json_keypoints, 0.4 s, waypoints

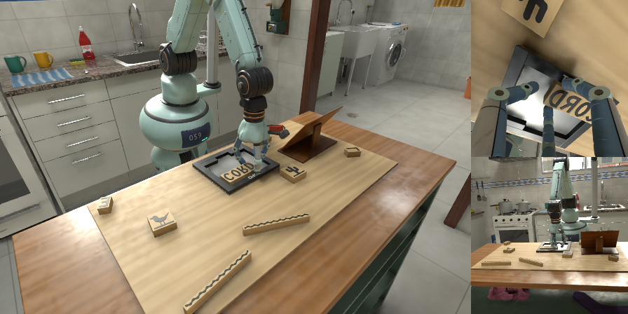R 453 -54 40, 0 0 -100, -3 -100 0, 46, tips 0 -28 145, 29 14 147, -29 14 146. Base. Camera 943 -547 496, -64 55 -53, 66 75 -2
{"arm": {"points": [452.3, -54.0, 160.5, 453.6, -21.3, 40.4, 451.6, -87.2, 40.5], "thumb": [0.0, -28.0, 145.4], "index": [28.9, 14.3, 146.5], "middle": [-29.3, 14.3, 146.3]}, "base": [0.0, 0.0, 0.000]}

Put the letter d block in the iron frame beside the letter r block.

{"arm": {"points": [452.0, -54.3, 164.2, 454.0, -2.4, 44.1, 450.7, -106.8, 44.3], "thumb": [0.0, -53.1, 146.6], "index": [45.7, 26.5, 146.5], "middle": [-46.2, 26.2, 146.3]}, "base": [0.0, -0.1, 0.000]}
